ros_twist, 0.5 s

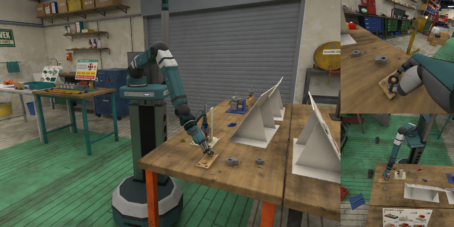R 486 544 26, -13 51 -85, 97 24 0, 16, tips 16 23 124, 15 64 125, 7 44 69. Base. Camera 1447 654 471, -92 -28 -26, -29 96 -2

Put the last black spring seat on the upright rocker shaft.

twist: {linear: {x: 0.000, y: 0.000, z: 0.026}, angular: {x: 0.00, y: 0.00, z: 0.00}}
gripper: {position: 0.001}
thumb: {thumb_x: 0.000, thumb_y: 0.000, thumb_z: 0.000}
index: {index_x: 0.001, index_y: -0.003, index_z: -0.002}
middle: {middle_x: 0.000, middle_y: 0.000, middle_z: -0.009}
cmd_vel: {linear: {x: 0.000, y: 0.000}, angular: {z: 0.000}}
